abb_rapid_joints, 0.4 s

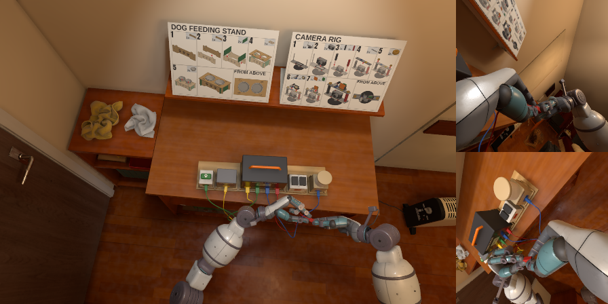R joints 121 28 -62 65 109 -82 100, 924 1 962, -27 95 -18, 35 -8 -93, 0, tips 22 45 152, 24 71 154, 9 56 78. L joints 87 26 -28 79 120 -41 8, 931 47 958, -12 -99 -1, -94 12 -31, 0, tips 21 -47 153, 25 -68 156, 9 -55 83. Torso joints 221. Base. Camera 618 284 2181, 36 13 -93, 35 -94 1
T_ROB_R: MoveAbsJ [120.8,27.8,-62.3,65.1,109.5,-81.7,100.0], vmax, fine, tool0;
T_ROB_R: g_MoveTo 0.0;
T_ROB_R: Set_thumb [21.5,45.2,152.4];
T_ROB_R: Set_index [24.3,70.5,154.4];
T_ROB_R: Set_middle [8.7,55.9,78.3];
T_ROB_L: MoveAbsJ [86.6,25.9,-27.5,79.2,119.9,-40.6,8.3], vmax, fine, tool0;
T_ROB_L: g_MoveTo 0.0;
T_ROB_L: Set_thumb [21.3,-47.1,153.4];
T_ROB_L: Set_index [24.5,-67.8,155.6];
T_ROB_L: Set_middle [8.7,-55.3,82.9];
Set_torso [220.8];
Set_base [0.0,0.0,0.0];

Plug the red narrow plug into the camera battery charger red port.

T_ROB_R: MoveAbsJ [120.8,27.7,-62.3,65.1,109.5,-81.7,100.0], vmax, fine, tool0;
T_ROB_R: Set_thumb [21.4,45.0,152.4];
T_ROB_R: Set_index [24.4,70.6,154.5];
T_ROB_R: Set_middle [8.7,55.9,78.1];
T_ROB_L: Set_thumb [23.4,-65.8,146.8];
T_ROB_L: Set_index [28.5,-47.2,148.0];
T_ROB_L: Set_middle [8.8,-55.4,80.3];
